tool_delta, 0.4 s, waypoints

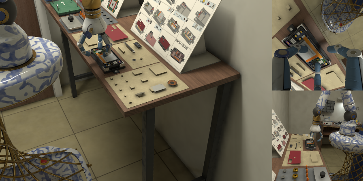R -158 591 1045, 2 100 -2, -79 3 61, 58, tips 0 -37 139, 32 18 139, -32 19 140. Base. Camera 1436, -1 60 80, 100 2 0

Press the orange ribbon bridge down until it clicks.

R499517503502501504503t500498502i501501501m499501501 B500500500
